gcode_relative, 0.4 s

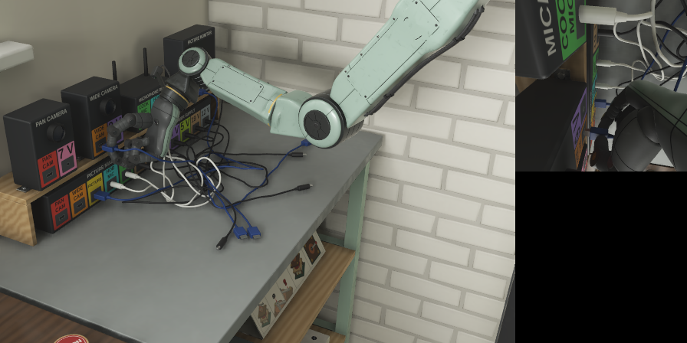R 756 63 127, 50 86 -11, -16 -3 -99, 0, tips 21 42 129, 25 66 132, 8 54 76, -14 52 67. Base. Camera -47 1004 707, 39 -80 -46, -90 -45 2

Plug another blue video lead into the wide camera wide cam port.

G91 G1 X3.6 Y-0.6 Z0.0
